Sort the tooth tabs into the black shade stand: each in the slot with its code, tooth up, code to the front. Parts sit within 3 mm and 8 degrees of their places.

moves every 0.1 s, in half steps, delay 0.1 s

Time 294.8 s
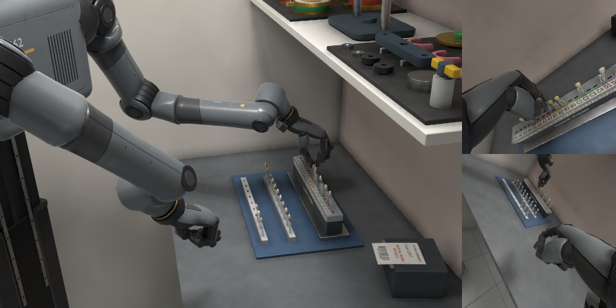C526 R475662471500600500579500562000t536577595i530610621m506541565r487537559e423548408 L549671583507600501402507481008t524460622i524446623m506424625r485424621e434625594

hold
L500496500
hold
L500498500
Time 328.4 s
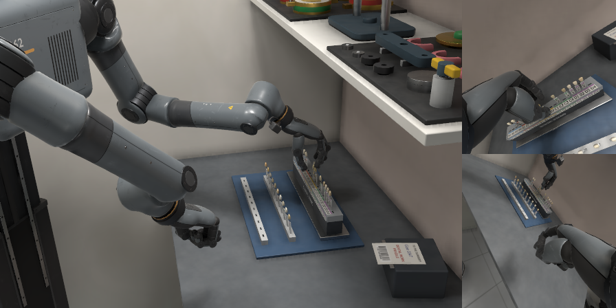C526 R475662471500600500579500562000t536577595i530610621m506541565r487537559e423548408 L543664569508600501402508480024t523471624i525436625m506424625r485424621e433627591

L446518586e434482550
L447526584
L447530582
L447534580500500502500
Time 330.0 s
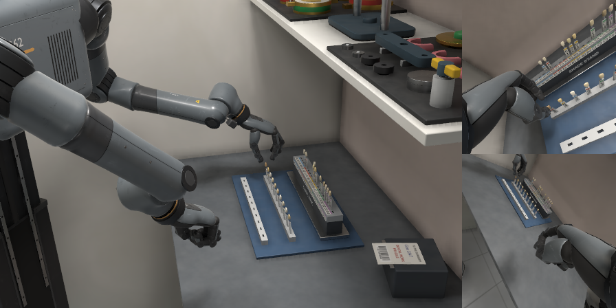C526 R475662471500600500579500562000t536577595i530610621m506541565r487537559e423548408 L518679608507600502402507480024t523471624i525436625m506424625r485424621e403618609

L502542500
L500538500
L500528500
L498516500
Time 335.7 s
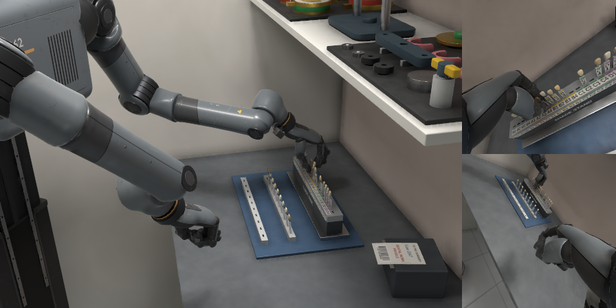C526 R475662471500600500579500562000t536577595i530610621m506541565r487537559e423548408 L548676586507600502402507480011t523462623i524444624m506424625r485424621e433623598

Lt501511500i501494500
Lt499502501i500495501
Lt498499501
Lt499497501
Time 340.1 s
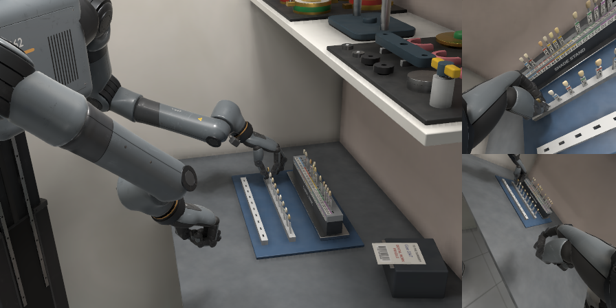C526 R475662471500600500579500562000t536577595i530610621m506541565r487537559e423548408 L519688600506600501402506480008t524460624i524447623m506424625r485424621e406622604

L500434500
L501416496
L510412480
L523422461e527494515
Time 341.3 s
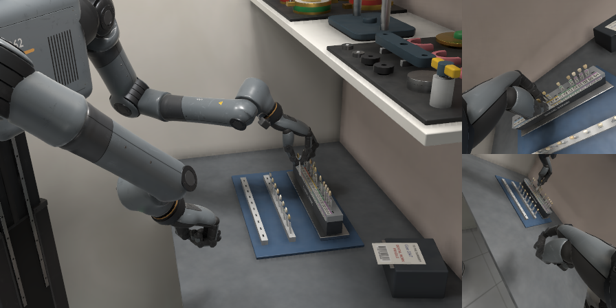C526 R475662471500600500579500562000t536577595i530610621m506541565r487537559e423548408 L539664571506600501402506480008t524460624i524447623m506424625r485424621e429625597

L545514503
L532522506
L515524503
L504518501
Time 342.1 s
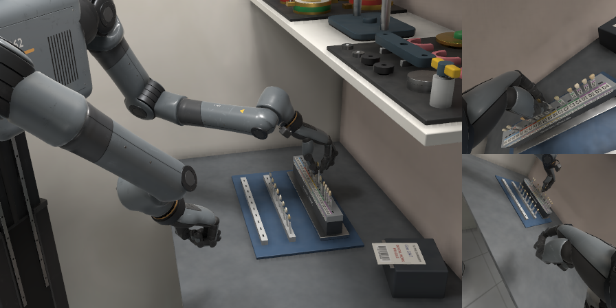C526 R475662471500600500579500562000t536577595i530610621m506541565r487537559e423548408 L550669570506600501402506480008t524460624i524447623m506424625r485424621e438625593

L500502500
L498504498
L496508499
L496510499
L498510500
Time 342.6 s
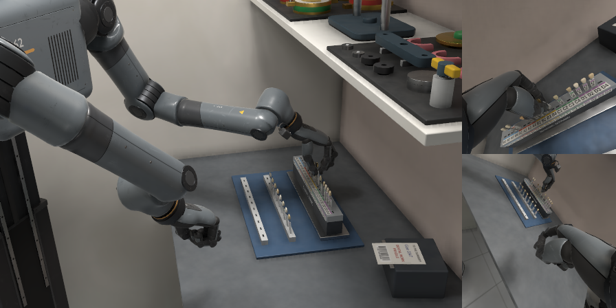C526 R475662471500600500579500562000t536577595i530610621m506541565r487537559e423548408 L550670570506600501402506480008t524460624i524447623m506424625r485424621e437625593

L500510500500500502500
L502512502501500504500
L504512501499500506500
L506510501498500509500
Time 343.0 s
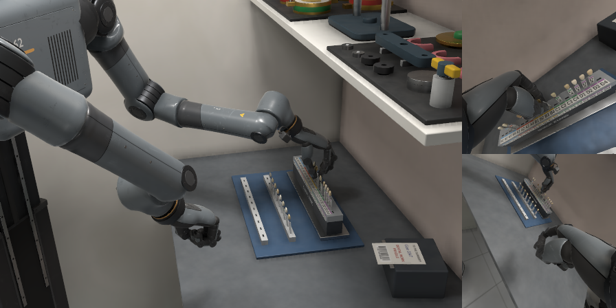C526 R475662471500600500579500562000t536577595i530610621m506541565r487537559e423548408 L550673570504600501402505480008t524460624i524447623m506424625r485424621e438625592

L504508499499500506500
L502510500
L500510500
hold
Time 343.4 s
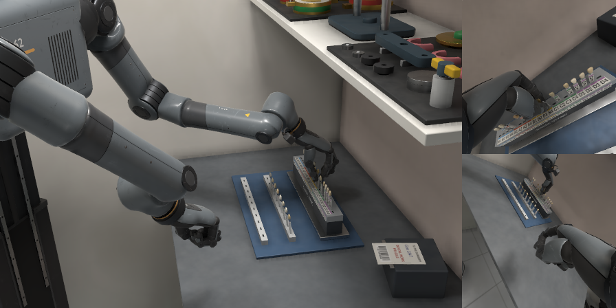C526 R475662471500600500579500562000t536577595i530610621m506541565r487537559e423548408 L550675570500600501402500480008t524460624i524447623m506424625r485424621e440625591

hold
Lt499514501i501494500
Lt499517501
Lt500518501
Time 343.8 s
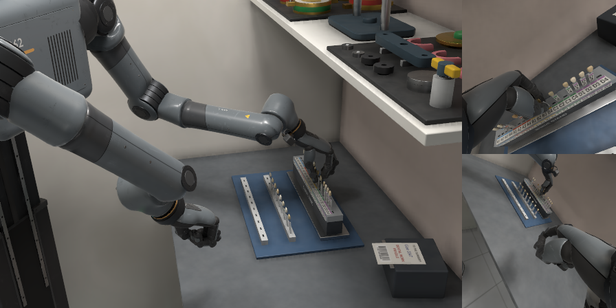C526 R475662471500600500579500562000t536577595i530610621m506541565r487537559e423548408 L550676570500600501402500480011t524463624i524446623m506424625r485424621e440625591

L498500500t500509500i501493500
Lt500498500i501494501
Lt500493500
hold
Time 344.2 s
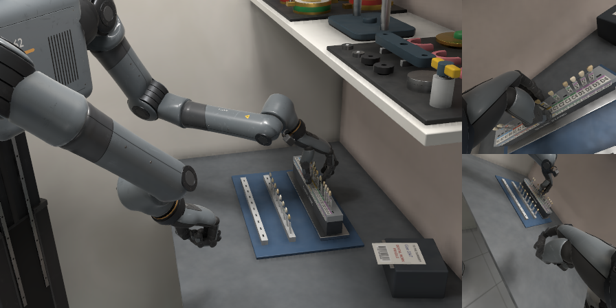C526 R475662471500600500579500562000t536577595i530610621m506541565r487537559e423548408 L550676570500600501402500480030t523478625i525437623m506424625r485424621e440625591

Lt500496500i500500501
hold
Lt500499499
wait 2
L500482500e502494510
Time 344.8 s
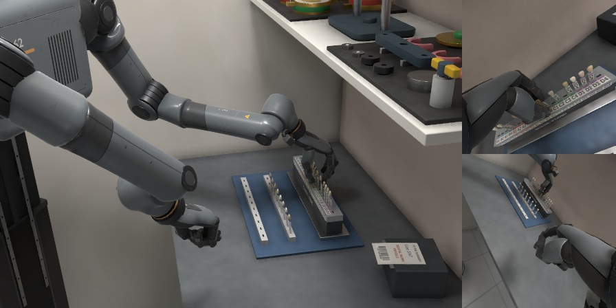C526 R475662471500600500579500562000t536577595i530610621m506541565r487537559e423548408 L550676570500600501402500480024t523471624i525436625m506424625r485424621e440625591

L498462502
L487444509
L473436518500500498500
L448460537
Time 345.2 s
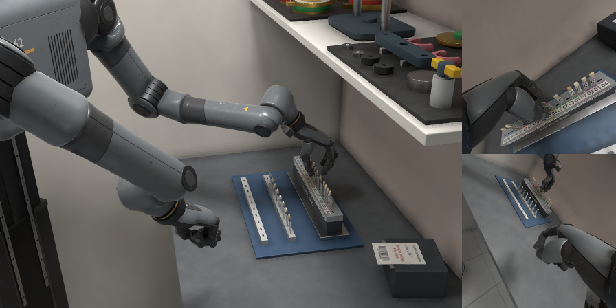C526 R475662471500600500579500562000t536577595i530610621m506541565r487537559e423548408 L549669571500600501402501480024t523471624i525436625m506424625r485424621e439624594

L429496551500500498500
L424524556
L425540556500500498500
L429548551
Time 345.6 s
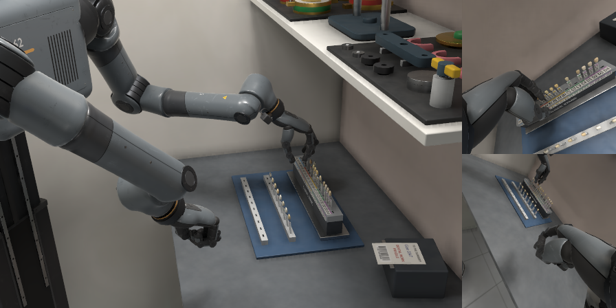C526 R475662471500600500579500562000t536577595i530610621m506541565r487537559e423548408 L536666581503600501402503480024t523471624i525436625m506424625r485424621e425623601

L436548545502500498500e428488518
L450540536
L468526523
L484512511
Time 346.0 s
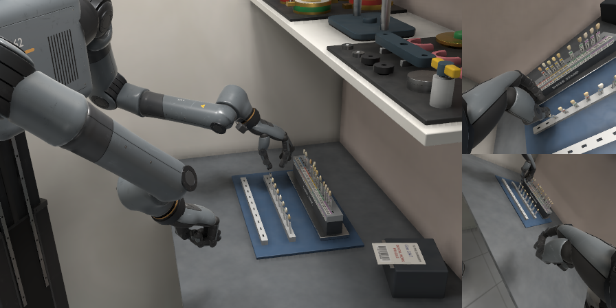C526 R475662471500600500579500562000t536577595i530610621m506541565r487537559e423548408 L522675591504600501402504480024t523471624i525436625m506424625r485424621e409621605

L495504505500500500500
hold
hold
L500512498
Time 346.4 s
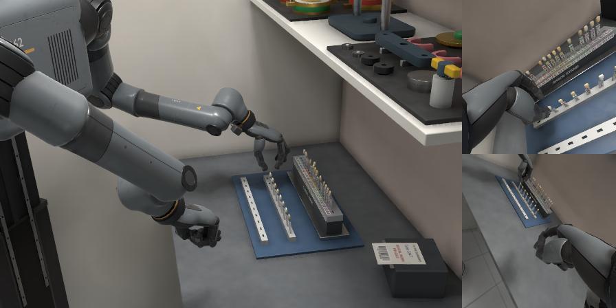C526 R475662471500600500579500562000t536577595i530610621m506541565r487537559e423548408 L520677592504600501402505480024t523471624i525436625m506424625r485424621e407621606

L500524498
L500536500
L502542500
L502540500
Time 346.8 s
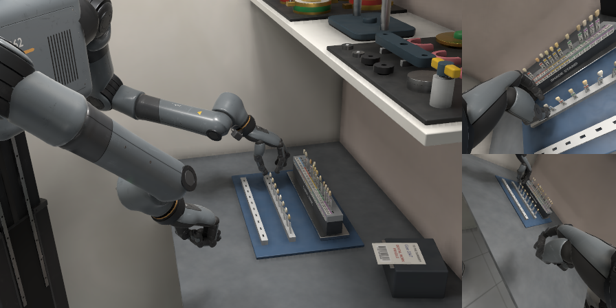C526 R475662471500600500579500562000t536577595i530610621m506541565r487537559e423548408 L520682592504600501402504480024t523471624i525436625m506424625r485424621e407622604

L500528498
L498514500
L498506500
L500500500
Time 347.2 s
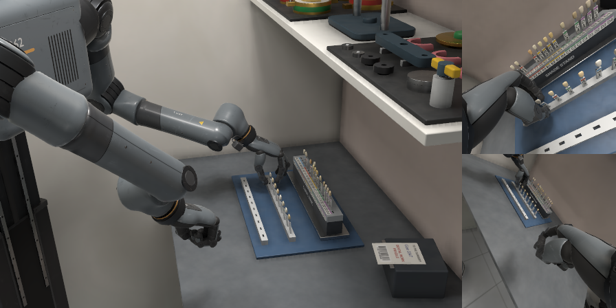C526 R475662471500600500579500562000t536577595i530610621m506541565r487537559e423548408 L520688592504600501402504480024t523471624i525436625m506424625r485424621e408623602

hold
hold
hold
Lt501486499i499509499
hold
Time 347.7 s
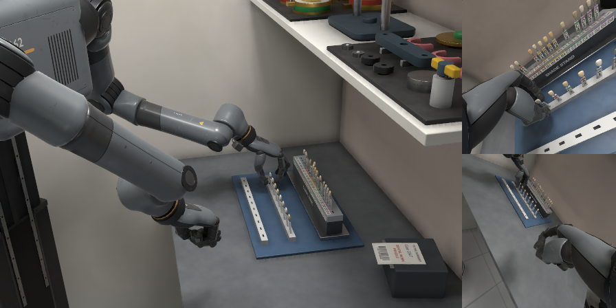C526 R475662471500600500579500562000t536577595i530610621m506541565r487537559e423548408 L520688592504600501402504480024t523471624i525436625m506424625r485424621e408623602

Li499510498
Lt500496499i499507498
Lt500494497i499512495
Lt499492496i499513494
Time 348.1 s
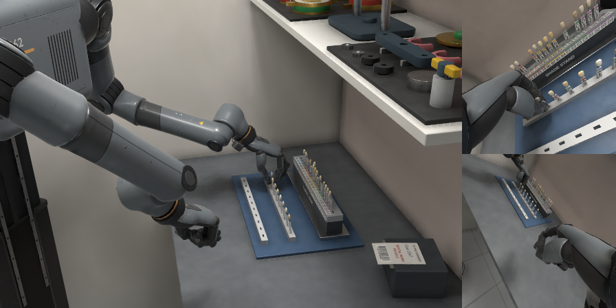C526 R475662471500600500579500562000t536577595i530610621m506541565r487537559e423548408 L520688592504600501402504480009t524460624i524444624m506424625r485424621e408623602

Lt499491496i499513494
Lt500487495i499513494
Lt502483493
hold
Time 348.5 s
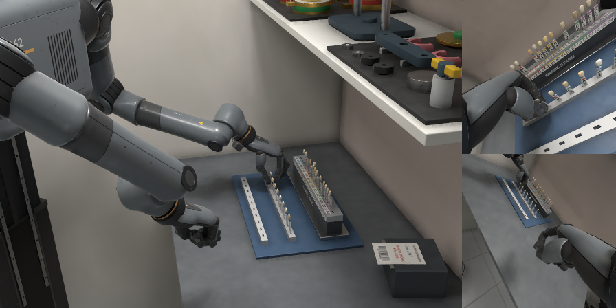C526 R475662471500600500579500562000t536577595i530610621m506541565r487537559e423548408 L520688592504600501402504480009t523461623i524447623m506424625r485424621e408623602

hold
L500480500
L500456500
L498426502
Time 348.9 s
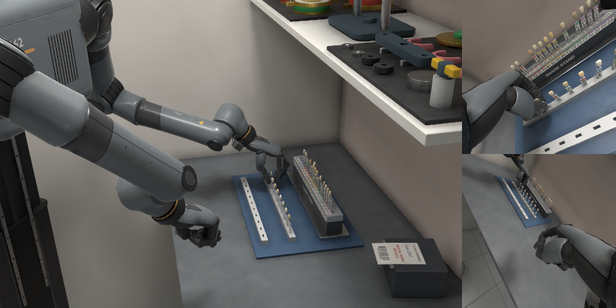C526 R475662471500600500579500562000t536577595i530610621m506541565r487537559e423548408 L521687592504600501402504480008t523460623i524446623m506424625r485424621e408623602

L503406505
L520410527
L539432551e537472542
L560464566e552474536
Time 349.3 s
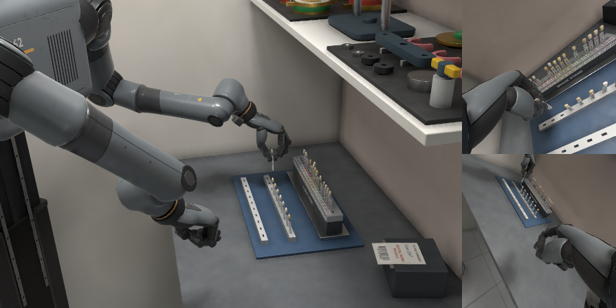C526 R475662471500600500579500562000t536577595i530610621m506541565r487537559e423548408 L522669595505600501402505480008t523460623i524446623m506424625r485424621e408619608

L571488571
L572500553
L565502530
L549512513
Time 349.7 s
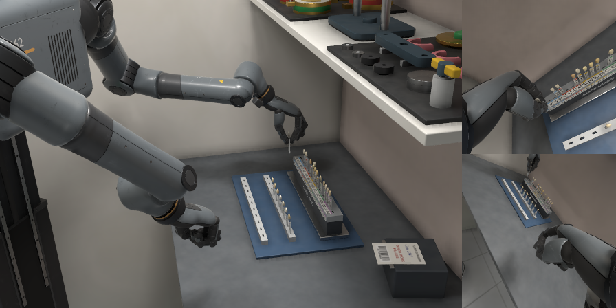C526 R475662471500600500579500562000t536577595i530610621m506541565r487537559e423548408 L536664608504600501402504480008t523460623i524446623m506424625r485424621e421615613

L536522505
L518526500
L506520501
L500510500
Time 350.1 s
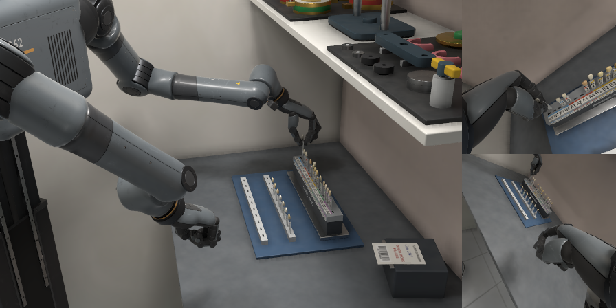C526 R475662471500600500579500562000t536577595i530610621m506541565r487537559e423548408 L545668610504600501402504480008t523460623i524446623m506424625r485424621e430615611

hold
L498500498
hold
hold
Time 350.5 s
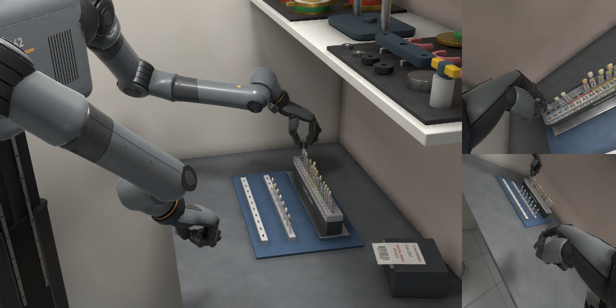C526 R475662471500600500579500562000t536577595i530610621m506541565r487537559e423548408 L545670610504600501402504480008t523460623i524446623m506424625r485424621e430616611

L500504500
L498508500
L498510498
L500512498
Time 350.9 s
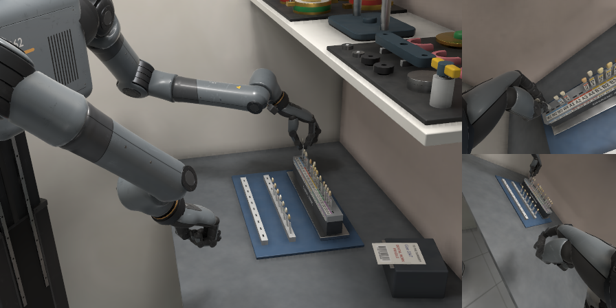C526 R475662471500600500579500562000t536577595i530610621m506541565r487537559e423548408 L545671610504600501402504480008t523460623i524446623m506424625r485424621e429616610

L500512498
L500512500
L500510502
L500510500
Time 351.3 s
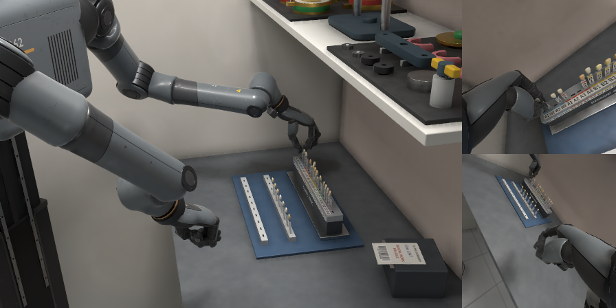C526 R475662471500600500579500562000t536577595i530610621m506541565r487537559e423548408 L544673610504600501402504480008t523460623i524446623m506424625r485424621e430617609

L500510500
L500510500
L500508500
hold
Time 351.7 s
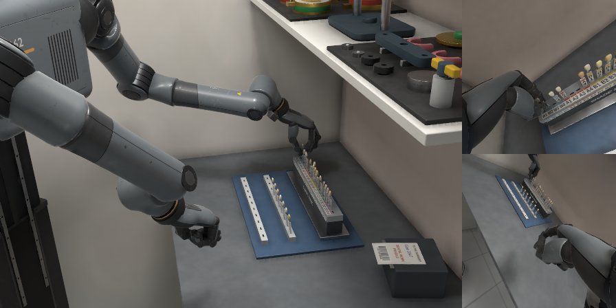C526 R475662471500600500579500562000t536577595i530610621m506541565r487537559e423548408 L545676610504600501402504480008t523460623i524446623m506424625r485424621e430617609

L498502500
hold
hold
Lt501516501i501494500
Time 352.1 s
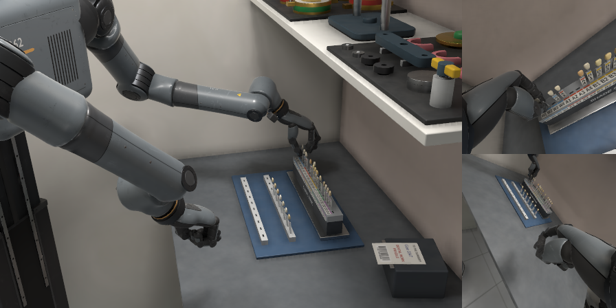C526 R475662471500600500579500562000t536577595i530610621m506541565r487537559e423548408 L544676610504600501402505480008t523460622i524446623m506424625r485424621e430617609

Lt502517501
Lt503518501i501494500
Lt500509501i501493501
Lt498499501
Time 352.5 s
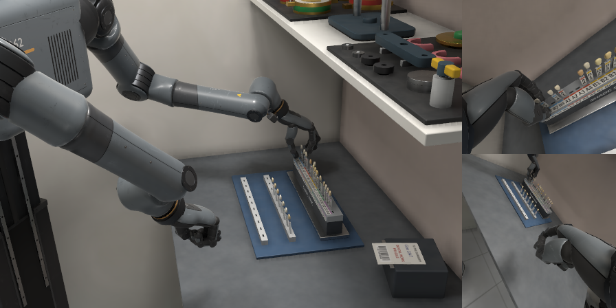C526 R475662471500600500579500562000t536577595i530610621m506541565r487537559e423548408 L544676610504600501402504480026t525475623i525441623m506424625r485424621e430617609

Lt498494500i500497501
Lt499493500i500499501
hold
hold
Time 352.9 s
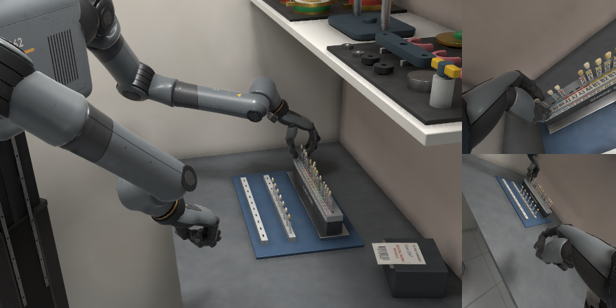C526 R475662471500600500579500562000t536577595i530610621m506541565r487537559e423548408 L544676610504600501402504480026t523473624i525436624m506424625r485424621e430617609

hold
hold
L500484500
L500464498
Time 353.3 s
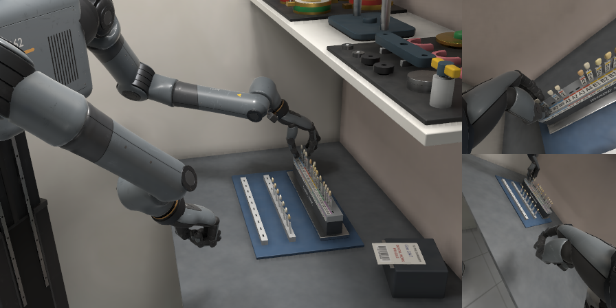C526 R475662471500600500579500562000t536577595i530610621m506541565r487537559e423548408 L544676610504600501402504480024t523471624i525436625m506424625r485424621e430617609

L493444493
L482434481
L463460458
L445494440
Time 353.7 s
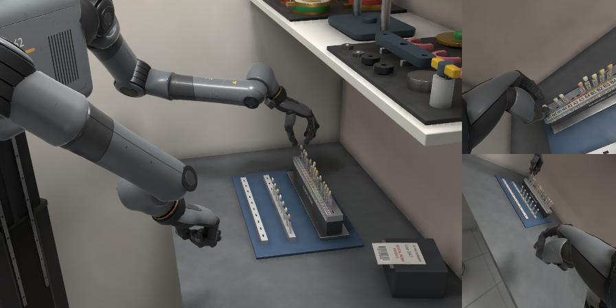C526 R475662471500600500579500562000t536577595i530610621m506541565r487537559e423548408 L542664607505600501402505480024t523471624i525436625m506424625r485424621e427616611

L437524431
L442538434e453518481
L447546439
L452548444
